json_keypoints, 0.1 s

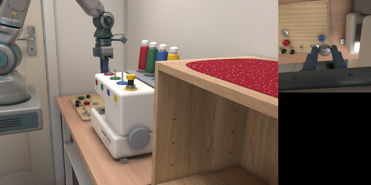R 448 49 901, 0 0 -100, 1 -100 0, 29. Camera 114 -1116 1160, 38 88 -27, 92 -39 2
{"arm": {"points": [447.4, 48.8, 1021.0, 447.8, 73.6, 901.1, 448.2, 24.7, 901.0]}}

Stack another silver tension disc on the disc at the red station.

{"arm": {"points": [440.8, 1.1, 1068.1, 441.1, 11.5, 948.1, 441.2, -9.7, 948.1]}}
